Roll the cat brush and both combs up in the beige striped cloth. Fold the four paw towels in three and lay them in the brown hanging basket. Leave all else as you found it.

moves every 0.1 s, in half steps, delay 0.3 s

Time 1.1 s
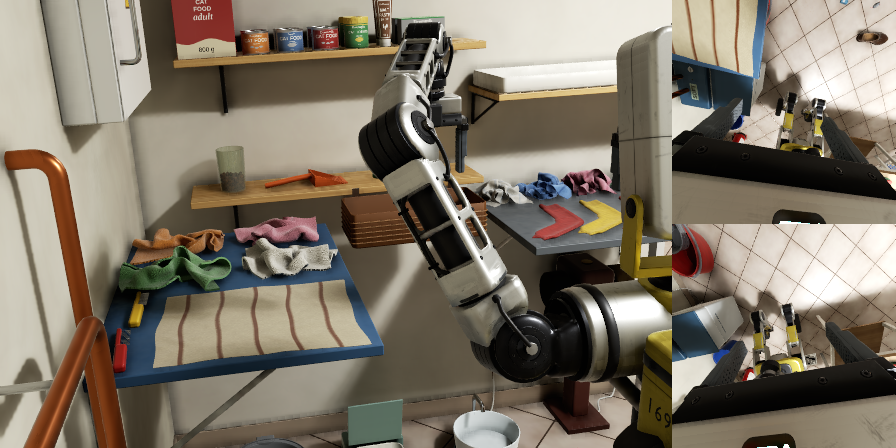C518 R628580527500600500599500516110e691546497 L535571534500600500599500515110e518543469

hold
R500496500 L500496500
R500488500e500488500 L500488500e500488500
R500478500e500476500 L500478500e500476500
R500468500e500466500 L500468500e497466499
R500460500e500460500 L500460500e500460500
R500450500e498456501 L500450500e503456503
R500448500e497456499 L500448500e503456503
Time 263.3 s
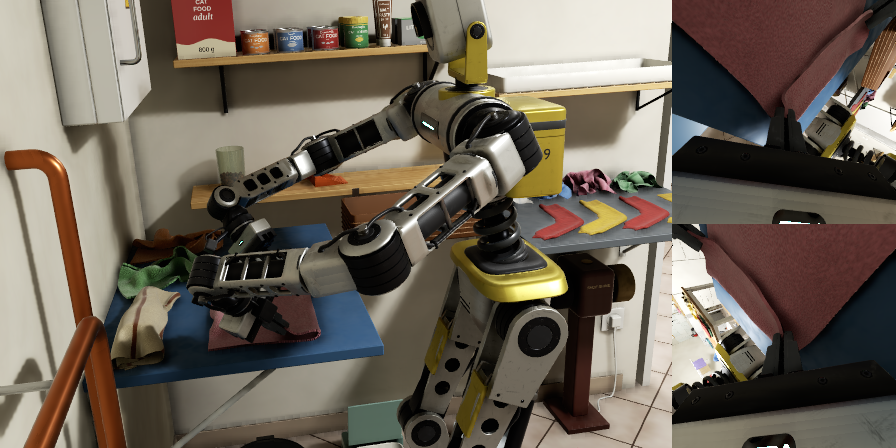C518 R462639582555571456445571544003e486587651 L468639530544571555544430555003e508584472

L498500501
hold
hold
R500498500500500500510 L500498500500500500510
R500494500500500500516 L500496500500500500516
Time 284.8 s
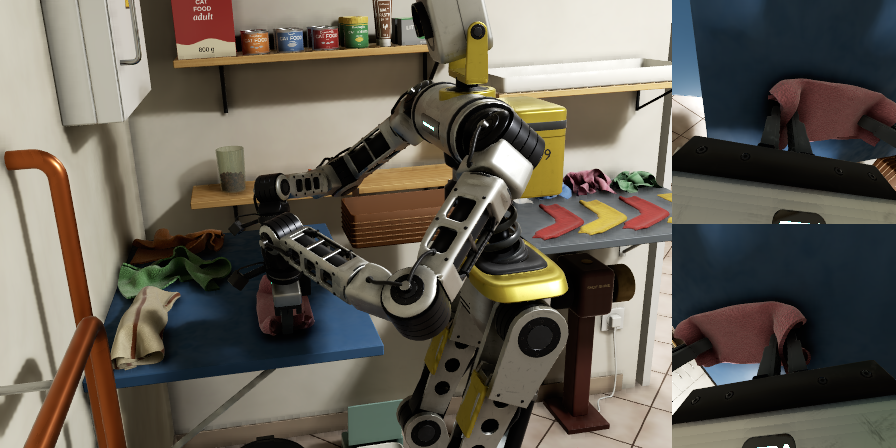C518 R464643577504595469486531594010e497601655 L470643538495595530486470594012e523602471

hold
hold
R500496500 L500494500
R500486500 L500482500
R500478500 L499474498
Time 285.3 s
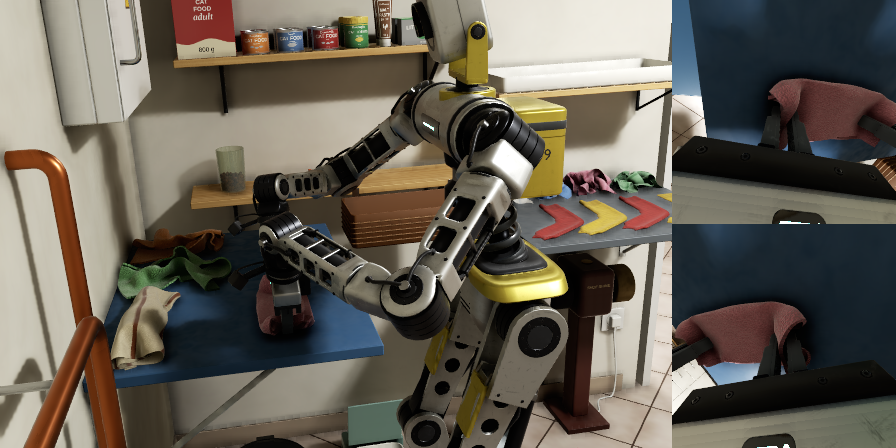C518 R464643576505595469486531594010e497601655 L469643538495595530486470594011e523602471

R500474500 L499472498
R500472500 L500472500
R500472500 L499472498e491484495
R501470502 L499472498
R501472502 L500472500
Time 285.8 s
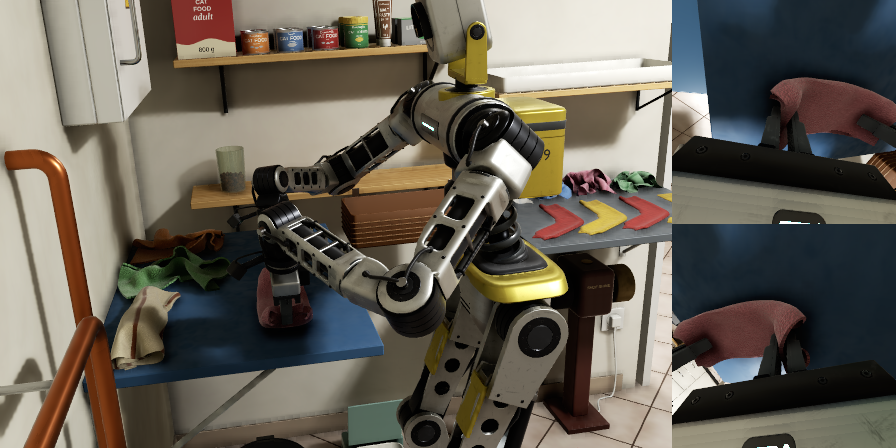C518 R464637576505595470486531594009e495600655 L470637538496595530486470594011e521600471

R498472501 L500472500
R498474501 L500474500
R500484500500498500500 L500484500
hold
L500500500
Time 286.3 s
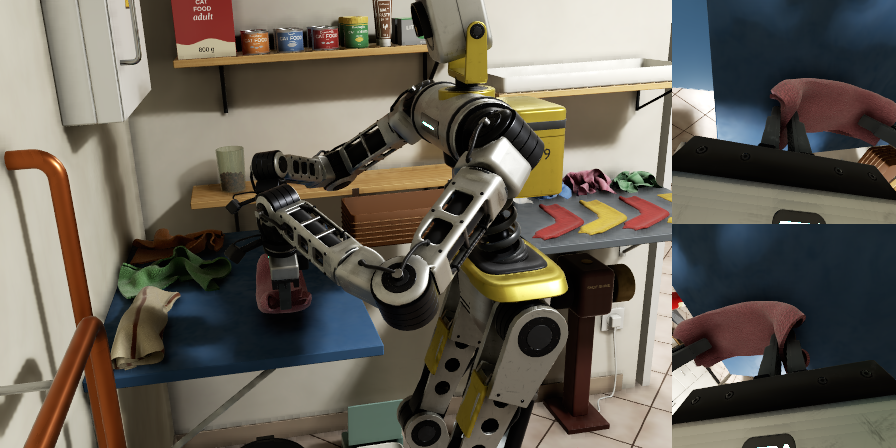C518 R463629577505595470486531594009e493597655 L469629538496595530486470594011e519597470

hold
R497498499 L496498500
R482486499503504501500 L478488499498504501500
R467474499504506500500 L458474499496506500500
R458468499504508500500 L449468498496506500500
R456468500504508500500 L449468498496508500500
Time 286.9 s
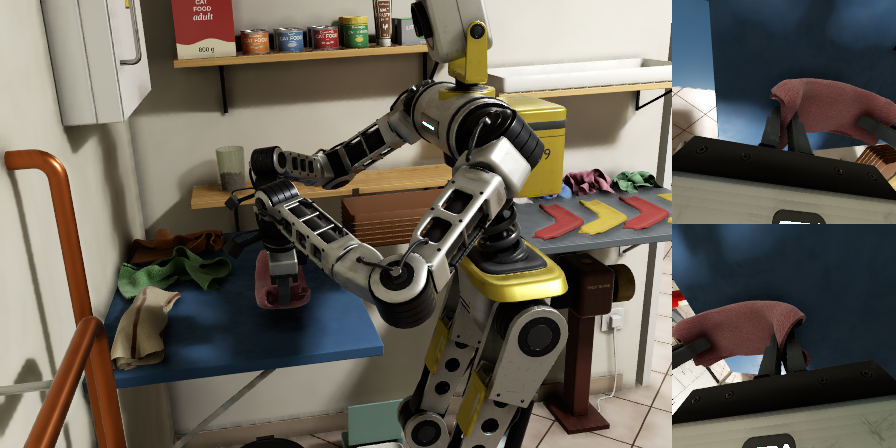C518 R462627577504595471487530595009e492596654 L468628538496595529487470595011e517596471

R458466499504508500500 L448468497494508501500
R458468499505508502500 L448468497494508501500
R459468501505508502500 L449468498494508501500
R459468501506508499500 L449466498494508501500
R459468501506508499500 L446466497494508501500
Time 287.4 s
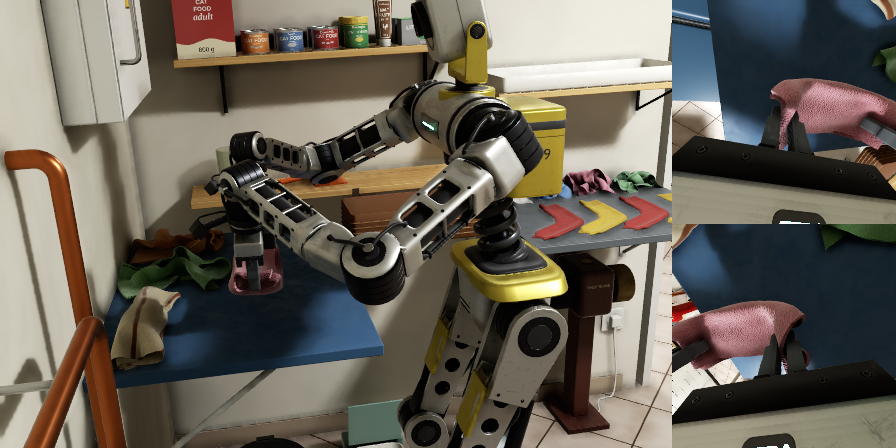C518 R452620576503597474493526596009e487592649 L455620537498597526492474596011e508590476

R458468499505508502500 L446468497494508501500
R458468499505508502500 L449468498494508501500
R461470500506508499500e480462480 L453470497496506500500
R476482500e487470490 L471482498496504502500
hold
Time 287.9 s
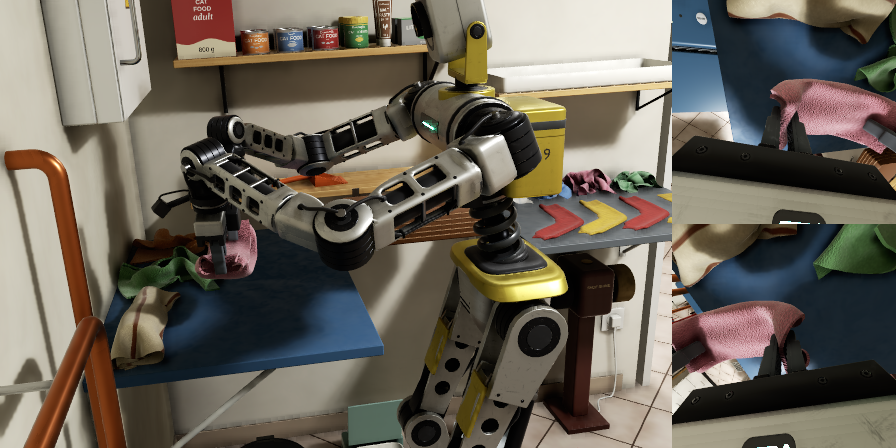C518 R441611576500598479499521598009e481584642 L441611537500598521499479598011e499580485

L500498500
R501500502
hold
hold
B500500498
B498500489
